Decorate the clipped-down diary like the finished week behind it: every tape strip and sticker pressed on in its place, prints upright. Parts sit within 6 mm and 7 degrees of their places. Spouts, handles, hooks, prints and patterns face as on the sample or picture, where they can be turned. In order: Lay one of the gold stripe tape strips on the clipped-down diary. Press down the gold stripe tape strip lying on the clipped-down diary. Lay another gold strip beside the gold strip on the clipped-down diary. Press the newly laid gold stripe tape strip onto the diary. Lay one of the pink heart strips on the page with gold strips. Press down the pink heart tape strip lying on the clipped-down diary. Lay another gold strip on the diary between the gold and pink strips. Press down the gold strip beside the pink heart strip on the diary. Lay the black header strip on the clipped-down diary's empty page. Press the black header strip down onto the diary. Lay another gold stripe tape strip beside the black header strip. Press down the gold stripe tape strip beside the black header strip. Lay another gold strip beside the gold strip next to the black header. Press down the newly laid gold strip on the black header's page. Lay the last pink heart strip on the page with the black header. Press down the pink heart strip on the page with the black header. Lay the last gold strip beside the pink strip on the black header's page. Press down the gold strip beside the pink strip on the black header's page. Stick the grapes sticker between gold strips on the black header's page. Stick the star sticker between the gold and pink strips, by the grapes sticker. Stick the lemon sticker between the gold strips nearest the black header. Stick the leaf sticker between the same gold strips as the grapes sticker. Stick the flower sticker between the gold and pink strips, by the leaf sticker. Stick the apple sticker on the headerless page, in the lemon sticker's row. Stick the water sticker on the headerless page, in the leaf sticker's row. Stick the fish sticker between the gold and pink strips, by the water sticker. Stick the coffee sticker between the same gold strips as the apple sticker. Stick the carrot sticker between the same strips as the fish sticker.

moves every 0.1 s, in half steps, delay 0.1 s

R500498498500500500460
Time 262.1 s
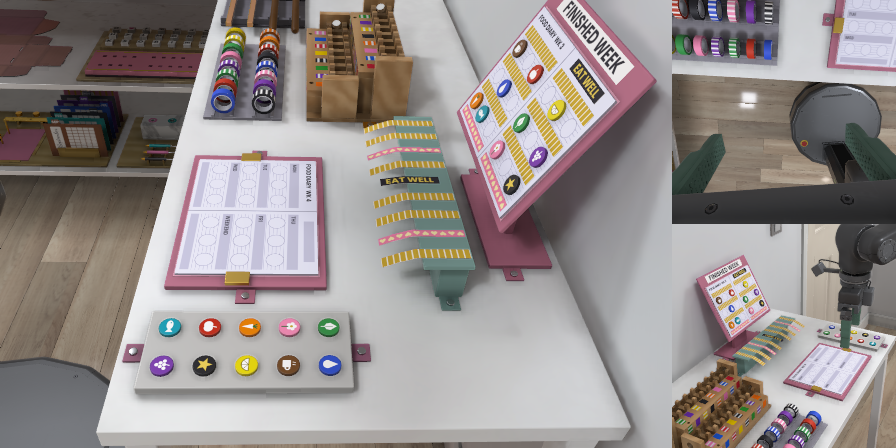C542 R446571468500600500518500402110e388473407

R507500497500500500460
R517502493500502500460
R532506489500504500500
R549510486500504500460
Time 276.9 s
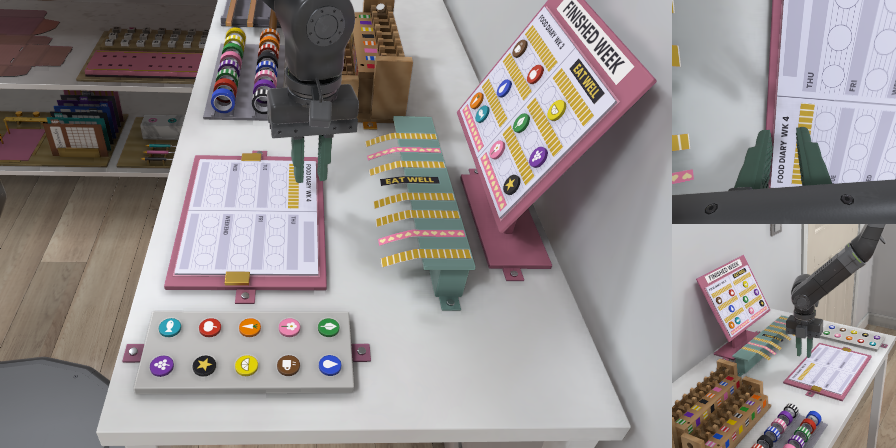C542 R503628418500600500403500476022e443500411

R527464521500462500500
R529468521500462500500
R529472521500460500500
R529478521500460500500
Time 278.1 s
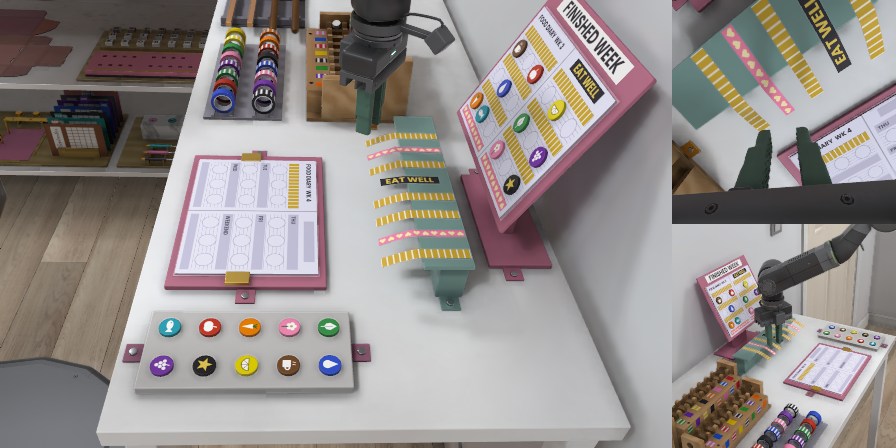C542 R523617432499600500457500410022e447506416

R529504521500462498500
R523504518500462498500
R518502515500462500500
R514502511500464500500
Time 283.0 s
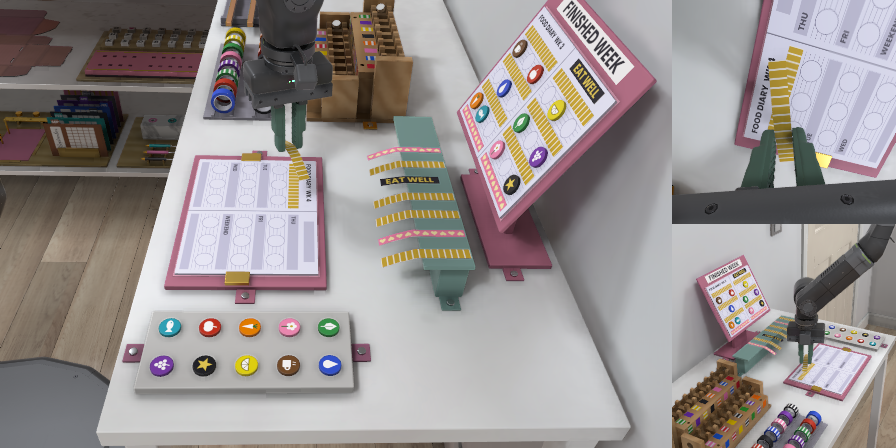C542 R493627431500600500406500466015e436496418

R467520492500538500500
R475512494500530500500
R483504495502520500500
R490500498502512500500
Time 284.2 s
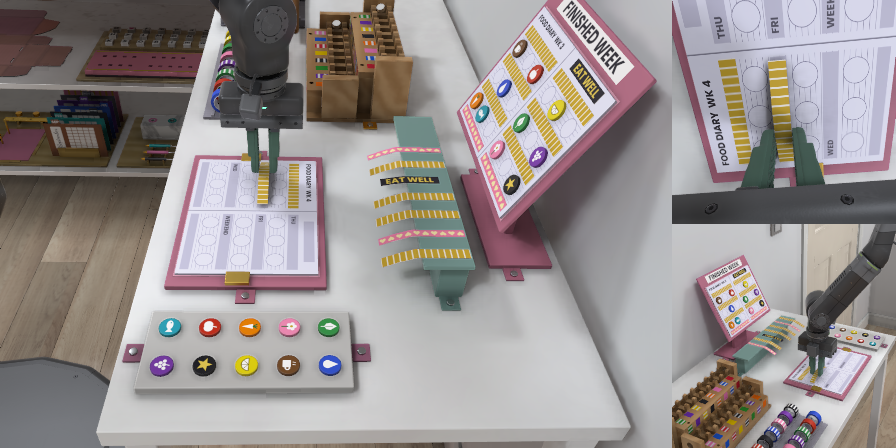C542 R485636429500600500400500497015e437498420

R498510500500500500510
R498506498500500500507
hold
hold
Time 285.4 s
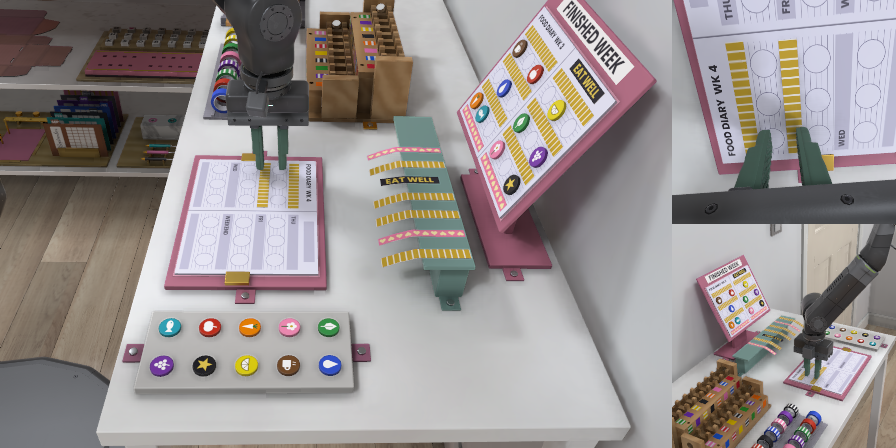C542 R488636433502600500400502497022e438500422

R500516502
R498514500
R498512498
R498504498
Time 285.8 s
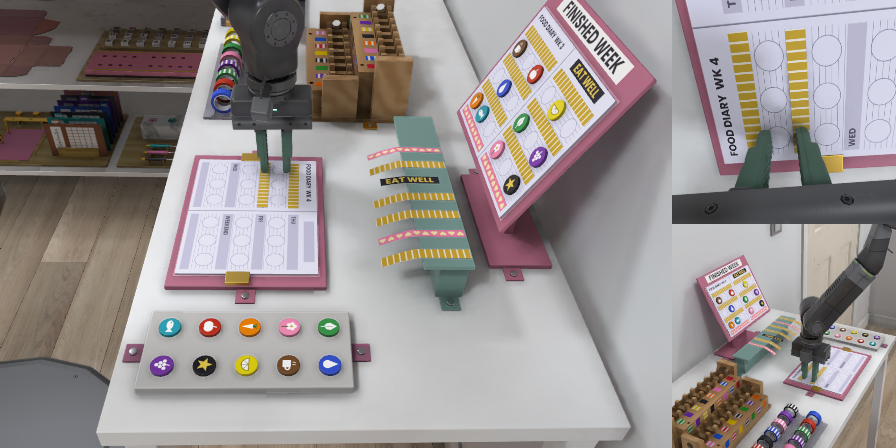C542 R489638434503600500400503497022e439502423

R497496495
R498490477
R499486459
R501492458
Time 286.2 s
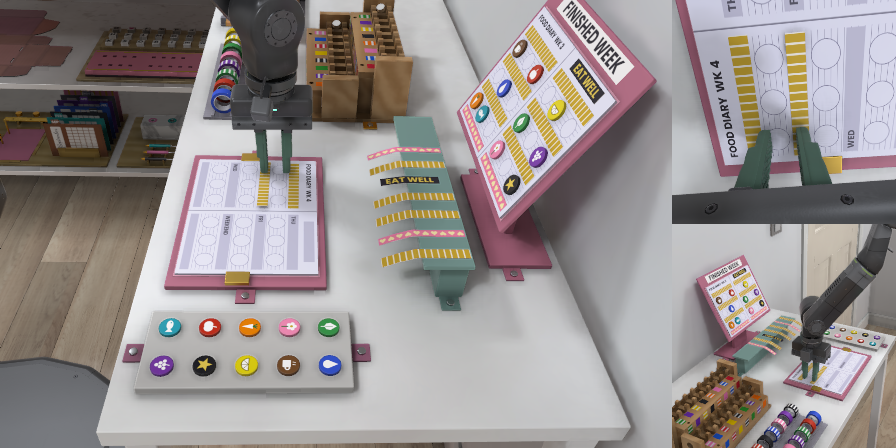C542 R489638433502600500400502497022e439501422

R500502464
R500510478
R499512492
R498512500
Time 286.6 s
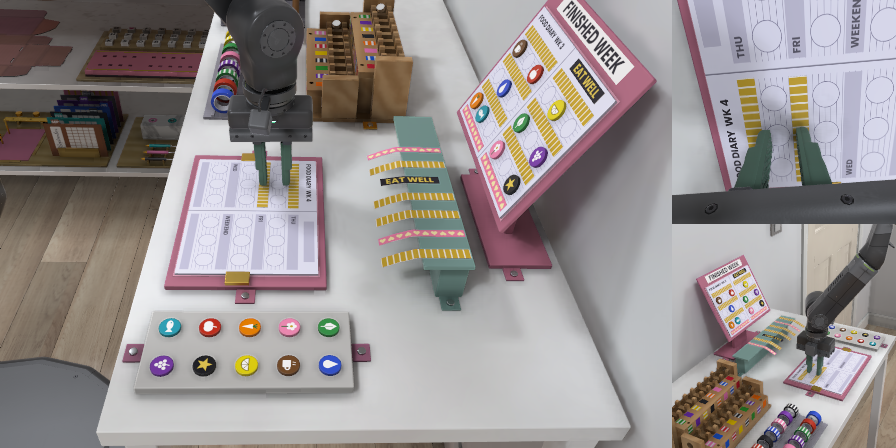C542 R490638425503600501400503497022e440500418

R498512500
R498504500
R499496496
R499488480
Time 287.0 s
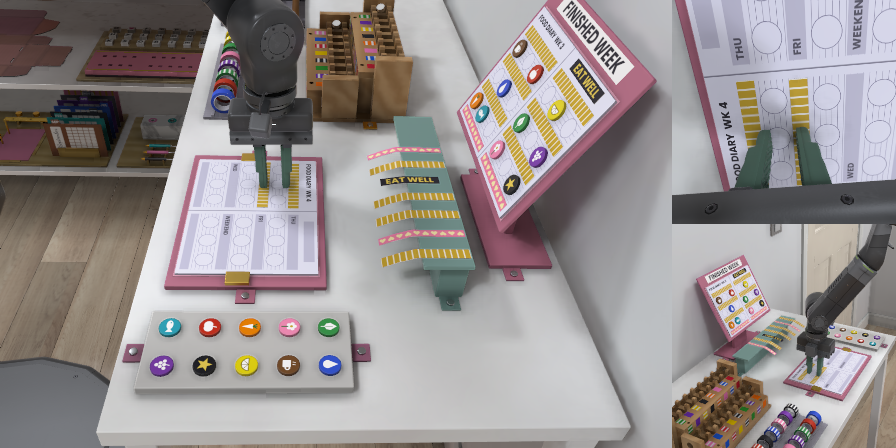C542 R490638425502600500400502497022e441500418

R499486461
R499492457
R500502464
R499508480
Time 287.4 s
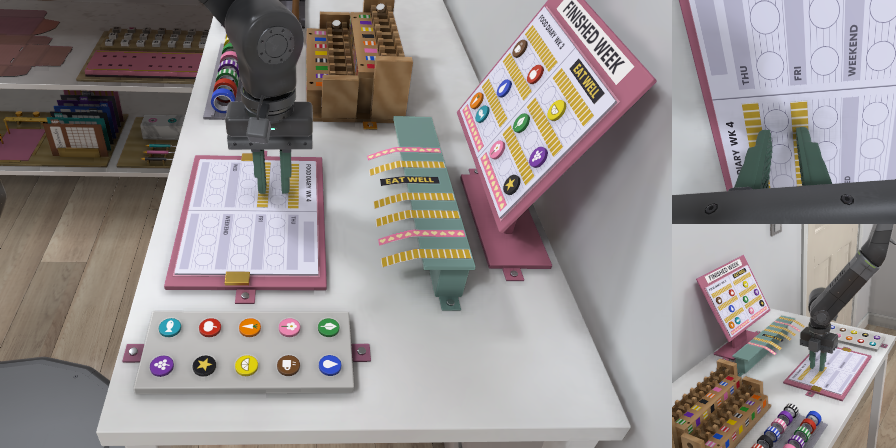C542 R490637419503600501400503497022e441499414

R499512494
R498512500
R498510500
R498514500499500506500
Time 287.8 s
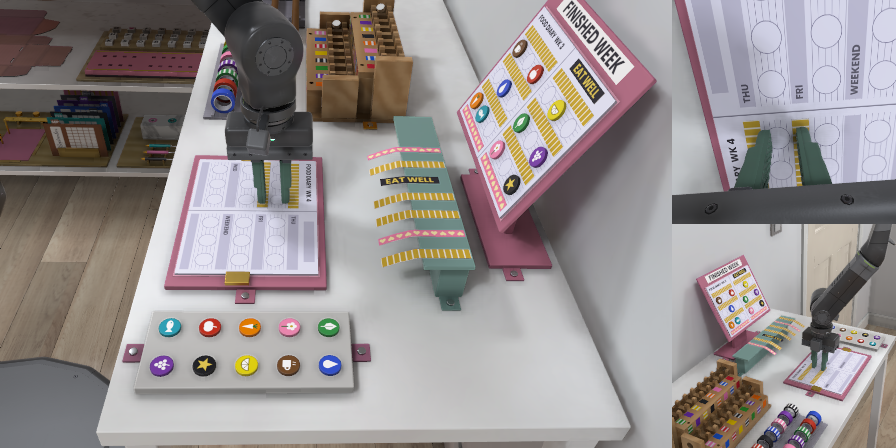C542 R490638416503600500400503497022e442499413

R498518500498500510500
R498518500499500504500
R498516500500500498500
hold
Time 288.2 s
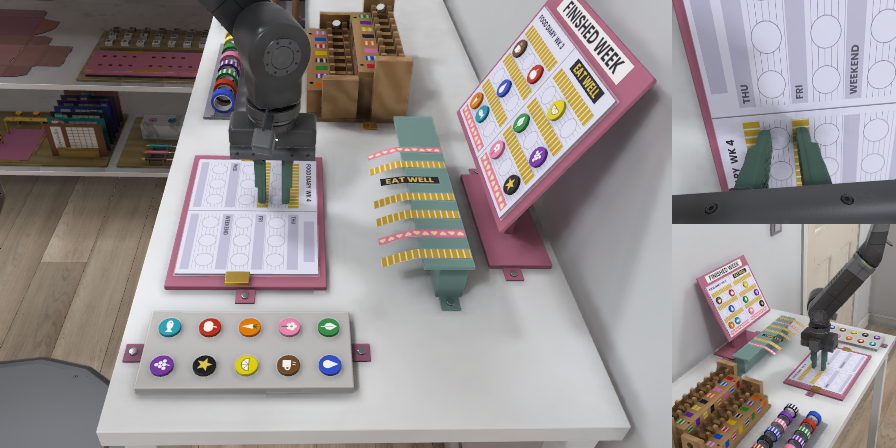C542 R490639416499600500400499497022e443500413

hold
R498500500
R500482500500498500497
R504460501500486498500
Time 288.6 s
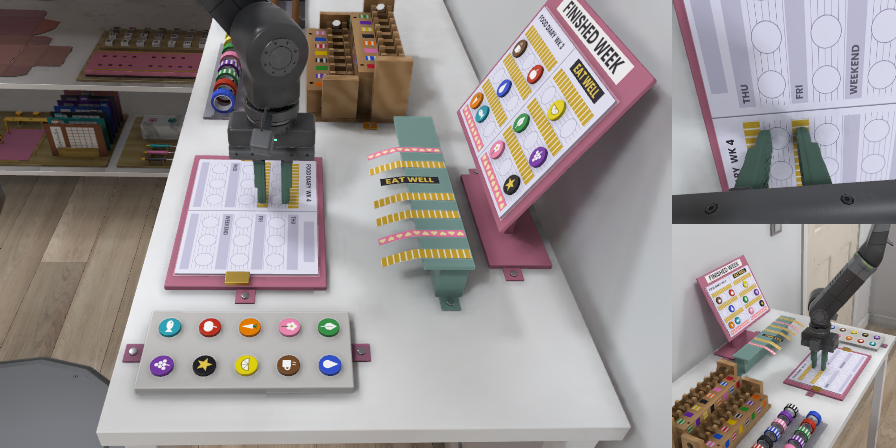C542 R490638416500600500400500497022e443500413

R508448501500474498500
R517450505500466500500
R527456509500464500500
R535460510500462500500
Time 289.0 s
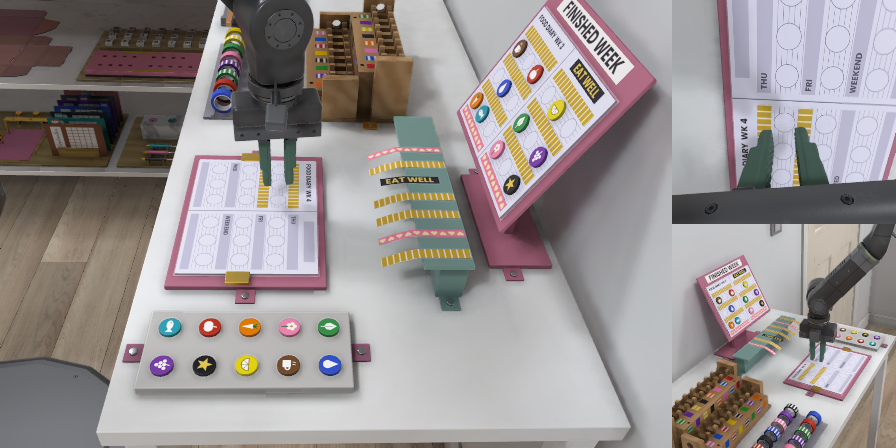C542 R492629417500600500402500480019e438495411

R538464513500460500500
R542468513500460500500
R542474513500462500500
R542478513500462500500
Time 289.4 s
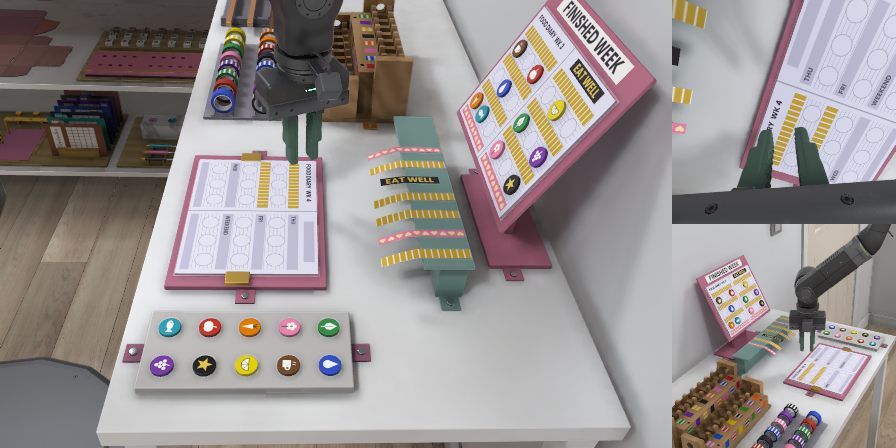C542 R501621420500600500412500452019e438495410

R540482513500462500500
R541484511500462500500
R543488511500462498500
R542494513500462498500
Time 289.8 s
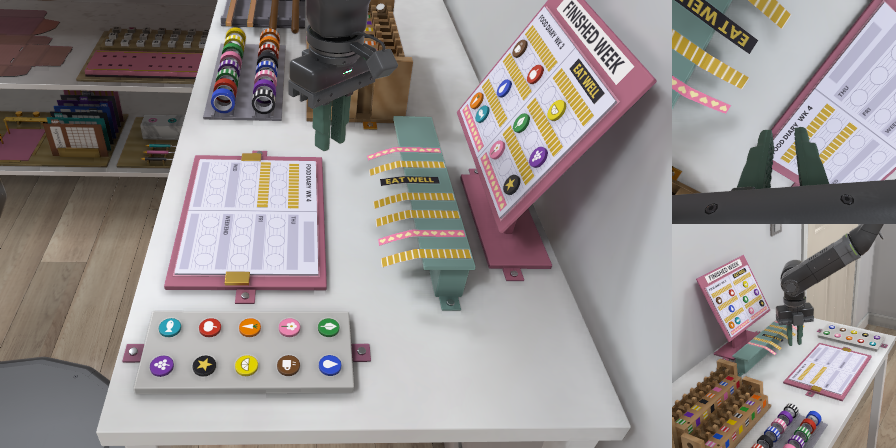C542 R510617422500600500430500429019e441498411

R540496513500460500500
R540500513500460500500
R540502513500462500500
R540504513500462500500
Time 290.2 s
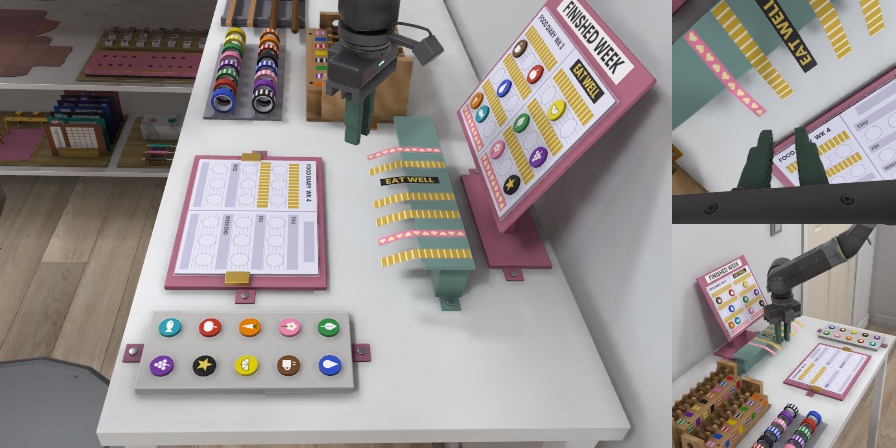C542 R520617425500600500454500411019e446503413

R540502513500462498500
R535504510500462498500
R529504507500462500500
R519502505500464500500
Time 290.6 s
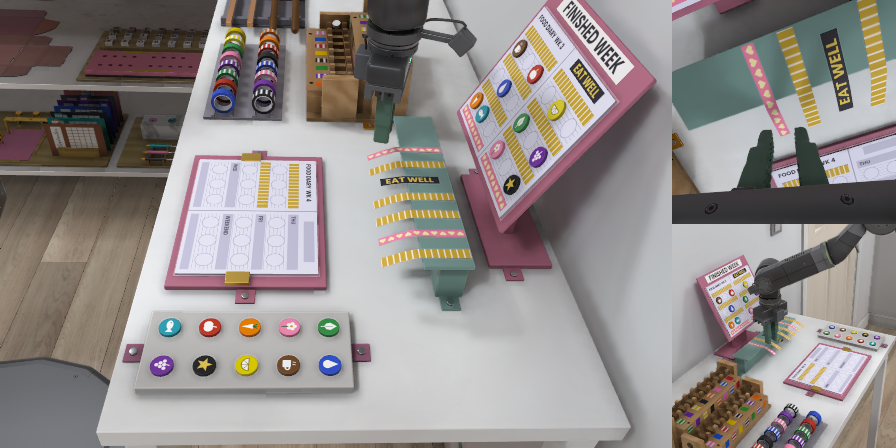C542 R528618428500600500481500402019e451509415

R511500504500470500500
R504498501500482500500
hold
hold
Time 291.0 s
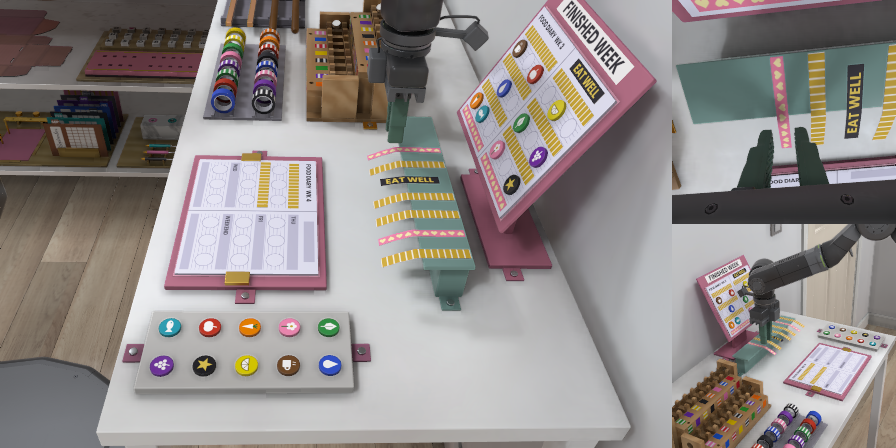C542 R532618429500600500503500400019e453512415

hold
R498510500
R498520500
R498524500
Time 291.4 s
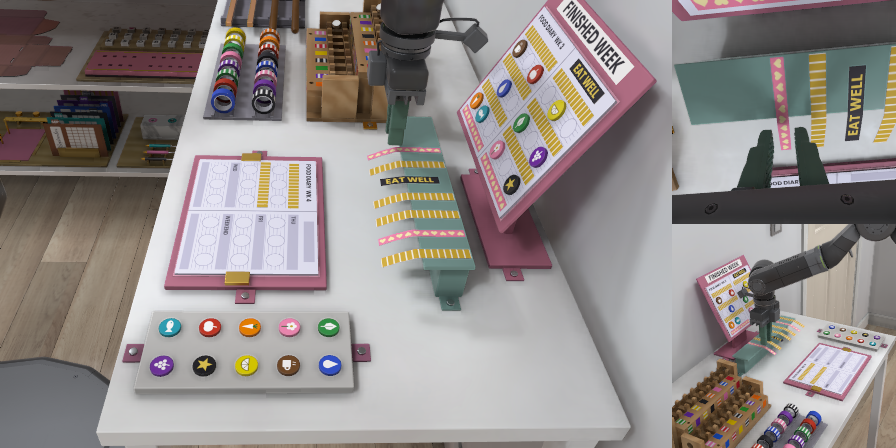C542 R532620429500600500503500400019e454512415

R498522500
R498518500502500498500
R498512498
R498504498500500500500
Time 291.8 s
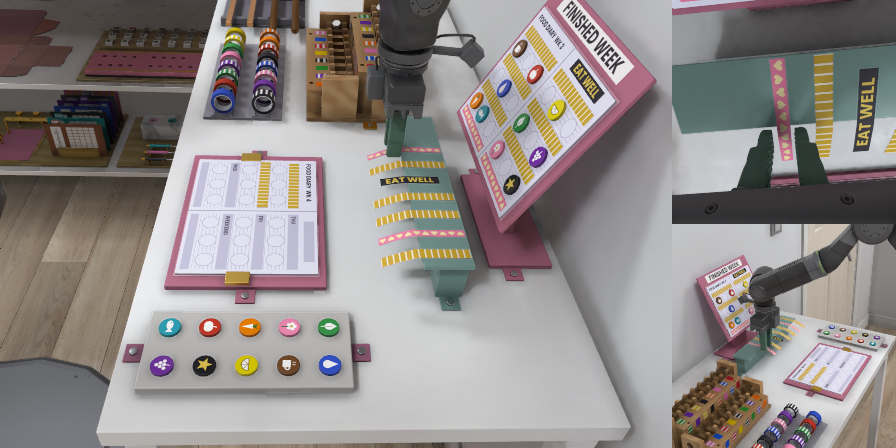C542 R532625429500600500503500400019e455515416

hold
hold
R498500498500500500495
hold
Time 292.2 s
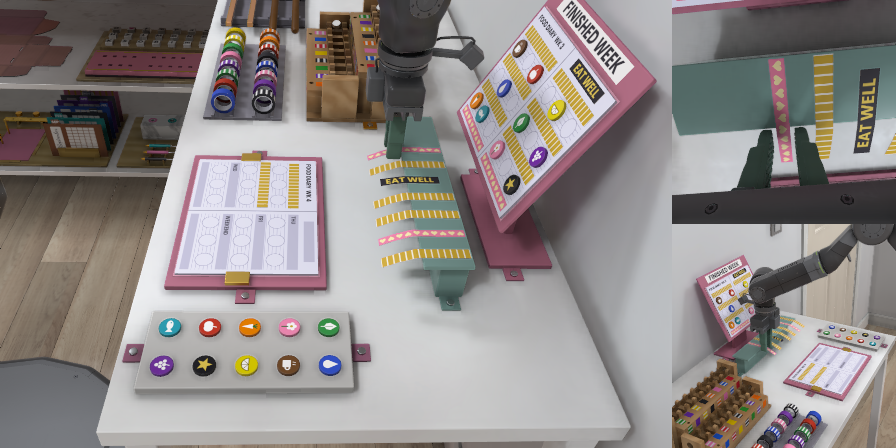C542 R532625429500600500503500400019e455515416

R498498500
R498498500500500500496
hold
R498498500500500500497
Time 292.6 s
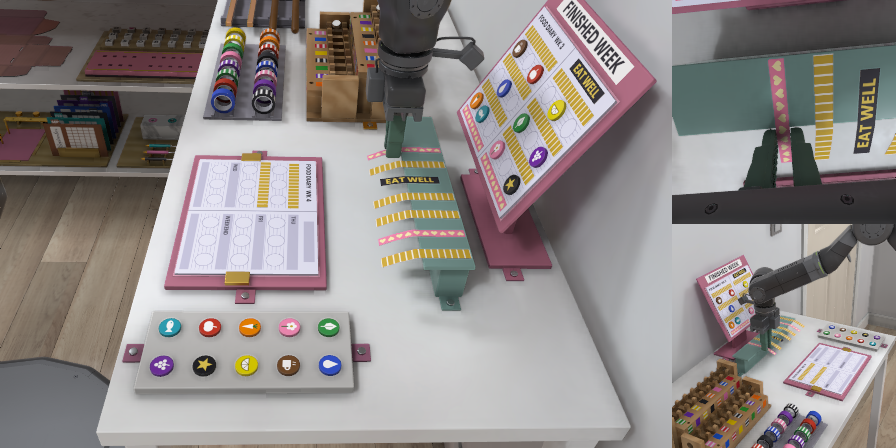C542 R532625429500600500503500400012e455515416

hold
hold
R498496498
R498488498
R498478498
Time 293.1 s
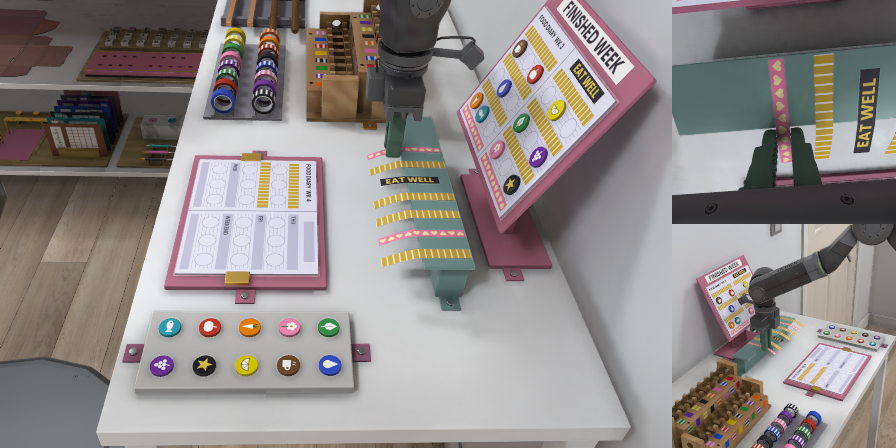C542 R532625429500600500503500400012e455515416

R494472499500504498500
R488472500500512500500
R476476500500522500500
R464480498500530500500
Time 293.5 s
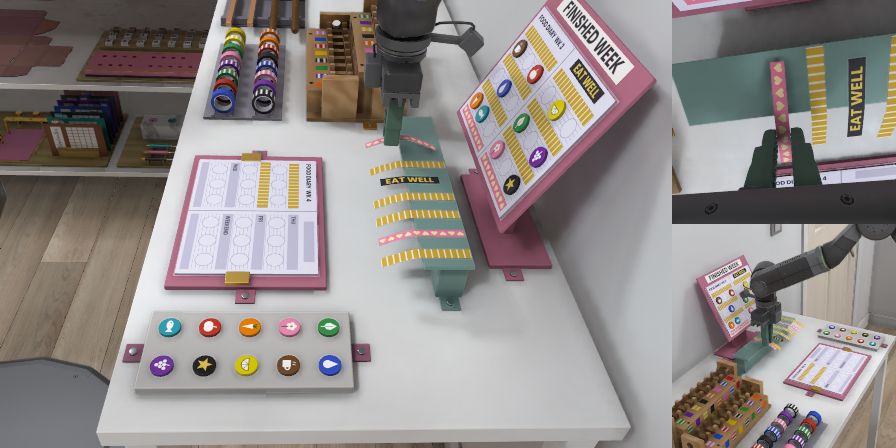C542 R530619429500600500497500400012e453512415

R450488498500536500500
R437496499500538500500
R433498499500538500500
R434498497500538500500
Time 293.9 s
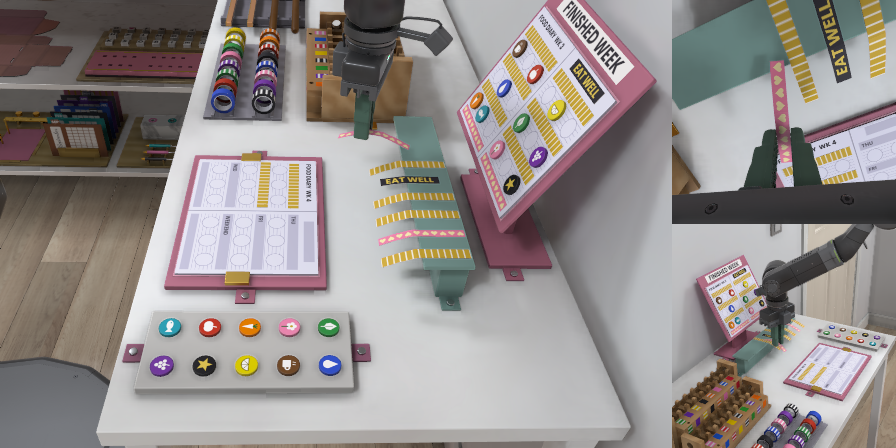C542 R519618429500600500470500405012e447504415

R434498497502538500500
R433500499502538500500
R433502499500538500500
R435508499500538502500
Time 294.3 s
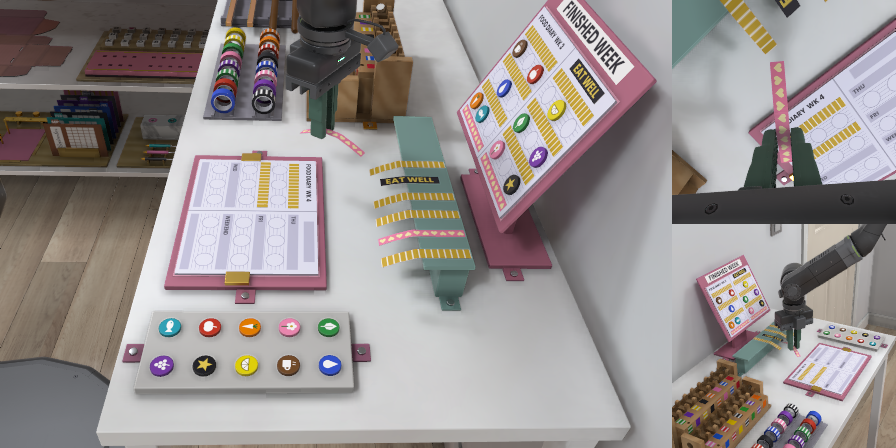C542 R505618429501600501444501417012e439497414

R435514499500538502500
R434520497500540500500
R434524497500540500500
R433526499500538500500
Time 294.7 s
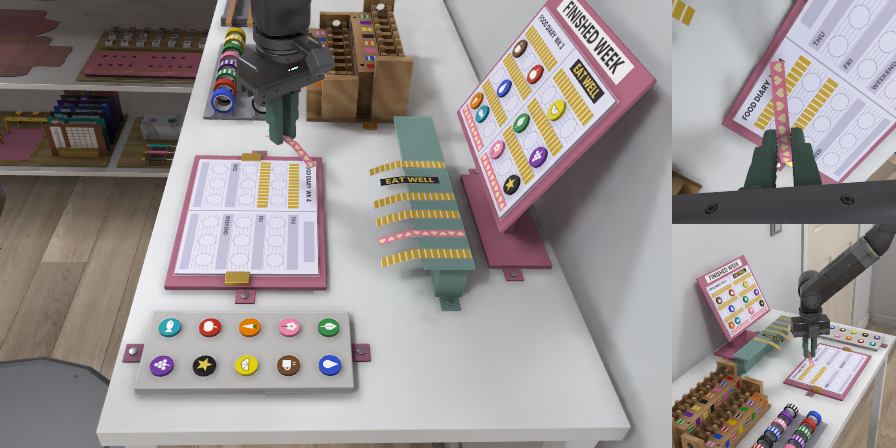C542 R490622429500600500422500437012e432492415

R435528499500538500500
R433528499500538500500
R434526497502538500500
R436522497502538500500
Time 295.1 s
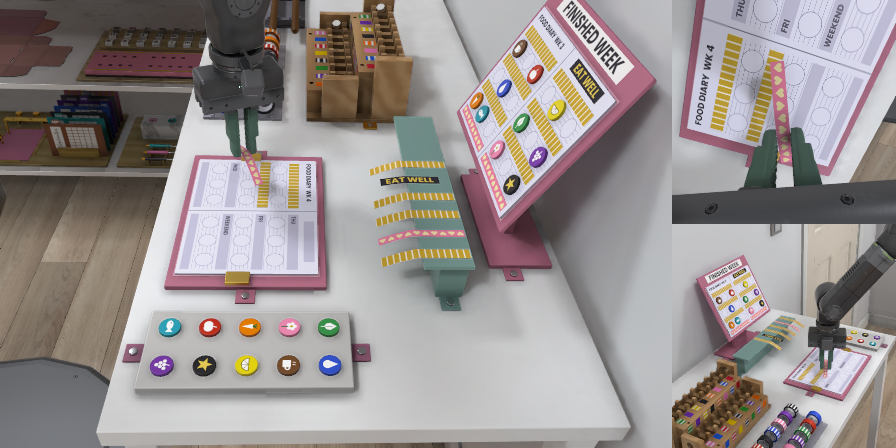C542 R476628429500600500407500462012e429491417

R441518498500538500500
R451512500500538500500
R464506498500530500500
R476502498500522500500
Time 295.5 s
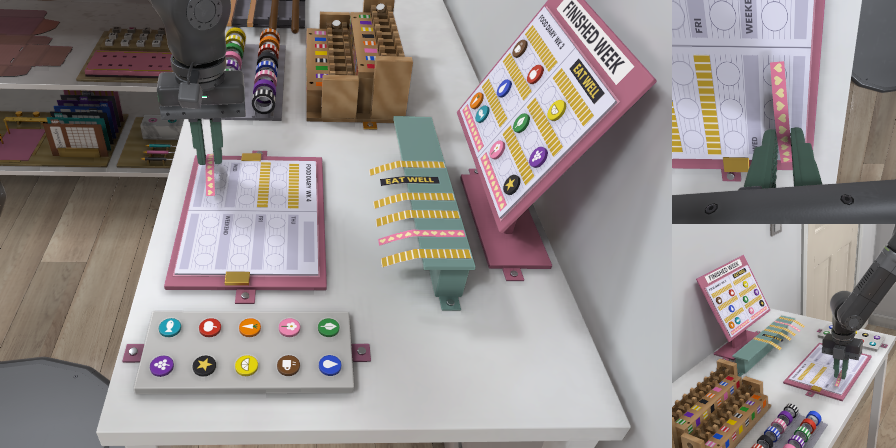C542 R465632429501600500401501489012e425490420

R488500498
hold
hold
hold
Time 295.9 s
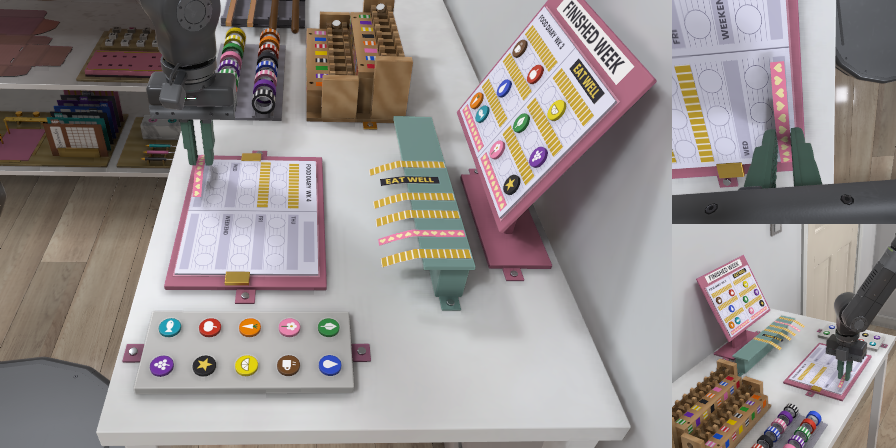C542 R463632429501600500400501496012e424489420

R498510500
R496520497500502502500
R498524498
R500522500
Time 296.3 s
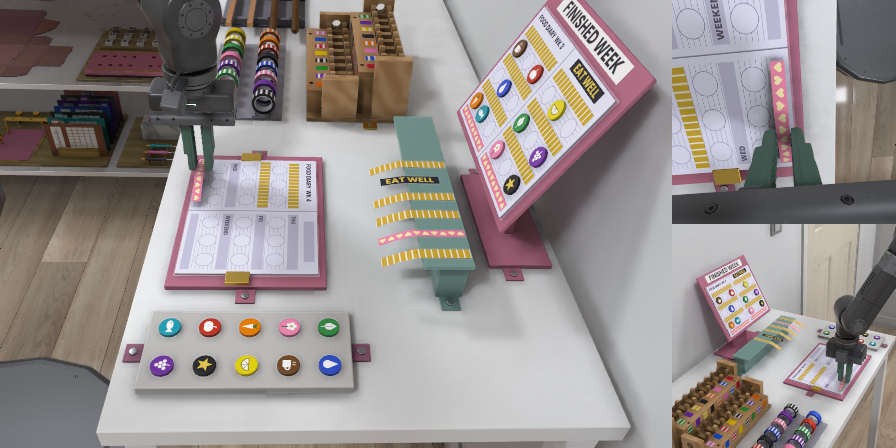C542 R463635428500600500400500497012e426491422

R498516500
R498510498500500498510
R498506498500500498507
hold
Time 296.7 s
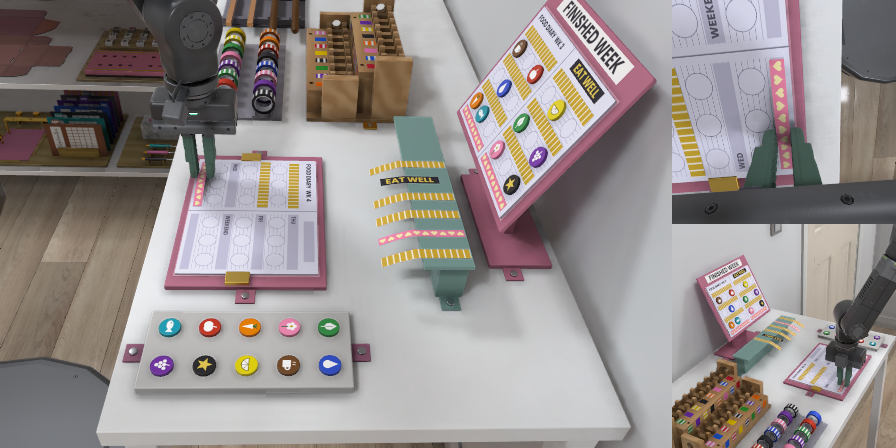C542 R463638429500600500400500497012e428493423

hold
hold
hold
R498496500
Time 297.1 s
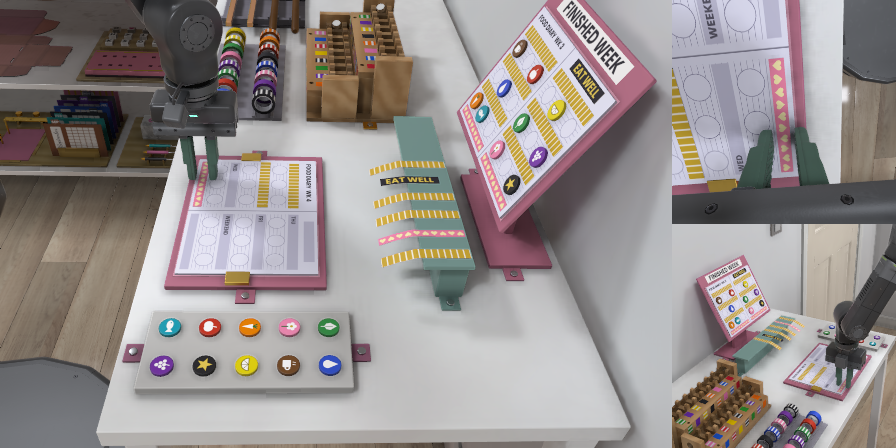C542 R463638429500600500400500497019e429494424

R498490500
R502484502
R508486512
R513492520501500496500
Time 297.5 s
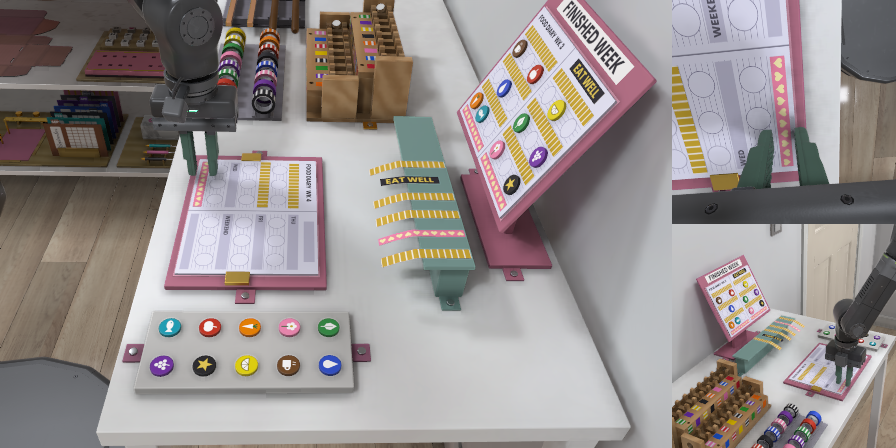C542 R463636429500600500400500497019e427493423

R513500520
R511508516
R507514507500500498500
R502516500
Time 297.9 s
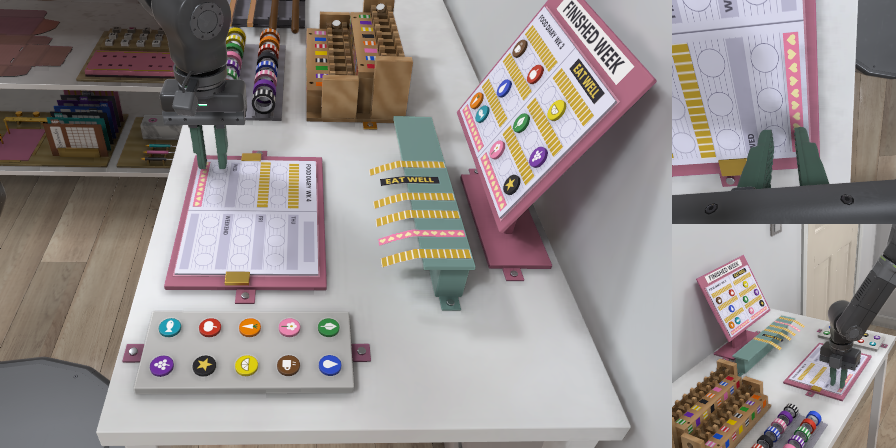C542 R466637433502600500400502497019e428494425

R498514500
R498512500
R498504500
R499496496
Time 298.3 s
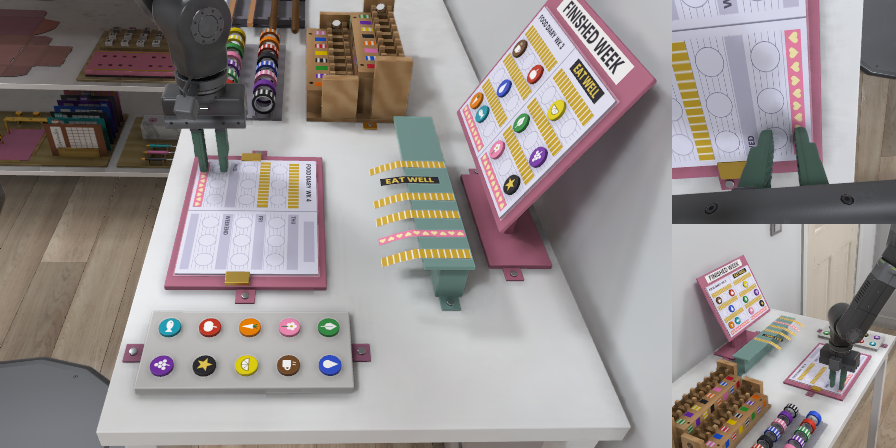C542 R466638433503600500400503497019e429495426

R500488478
R499486459
R499492457
R500502464
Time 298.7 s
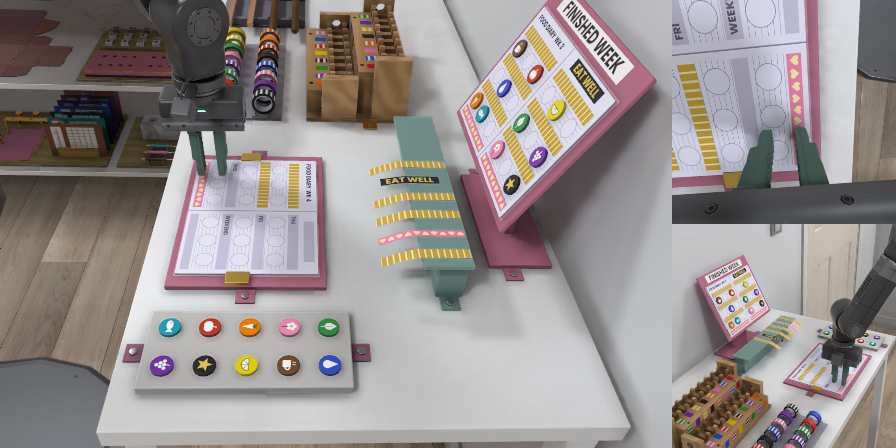C542 R466637428503600500400503497019e428493423

R500510478
R497514491
R498514500
R498512500
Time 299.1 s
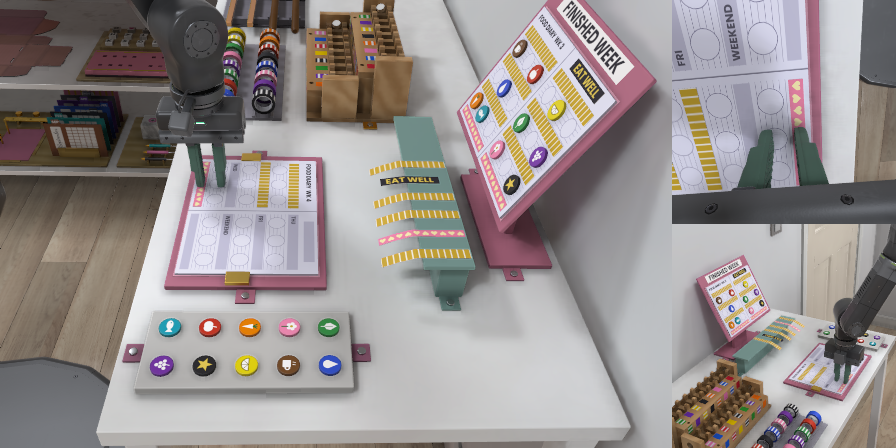C542 R466638424503600500400503497019e431494421

R498504500
R498496498
R499490480
R500486462
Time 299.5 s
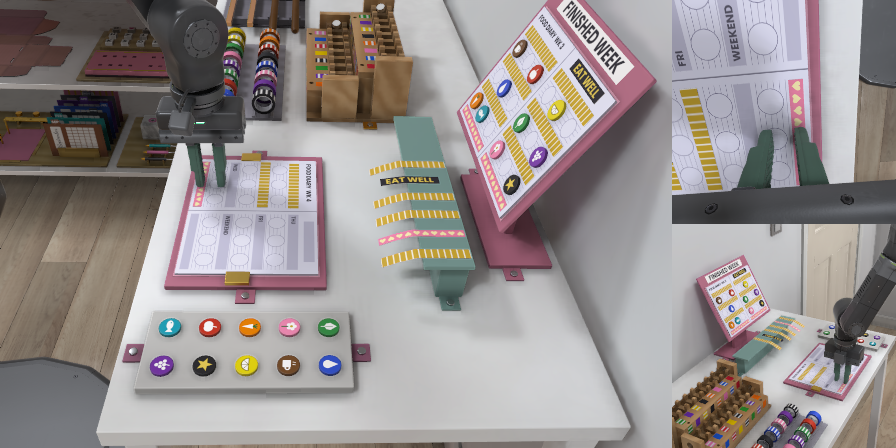C542 R466638424503600500400503497019e431494421

R501492458
R500502464
R500508478
R497512491
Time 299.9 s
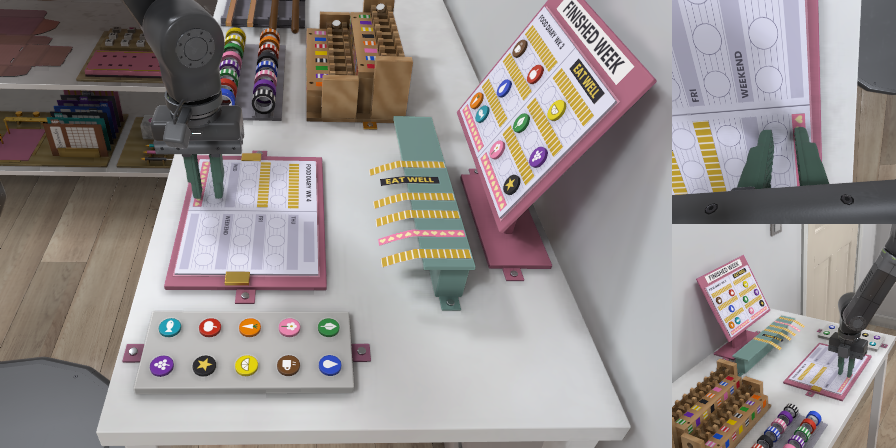C542 R467637416503600500400503497019e432492416

R498512500
R498512500500500502500
R498514500499500506500
R498516500500500510500
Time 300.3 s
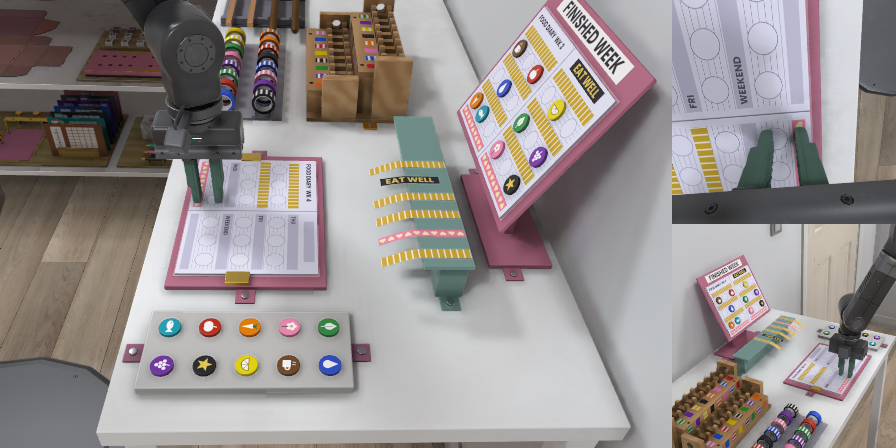C542 R467638415502600500400502497019e433493416

R498518500501500504500
R498518500500500498500
hold
R498518502500500498500
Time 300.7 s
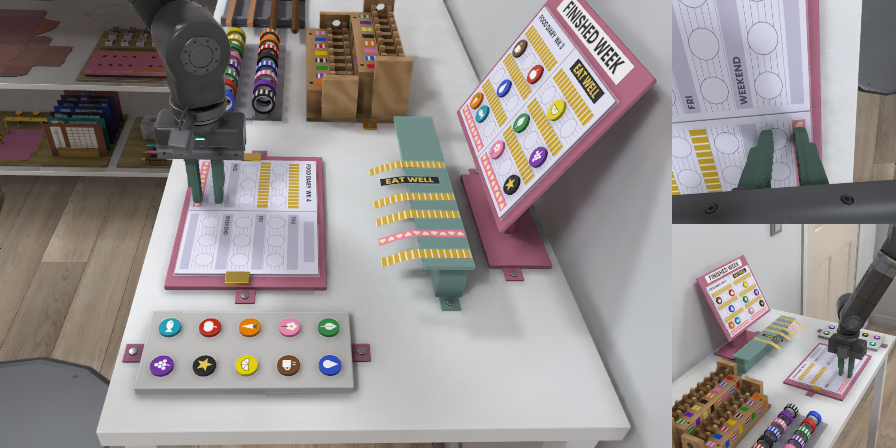C542 R467639415499600501400499497019e434494415

hold
hold
R498500500
R500482500498498500504
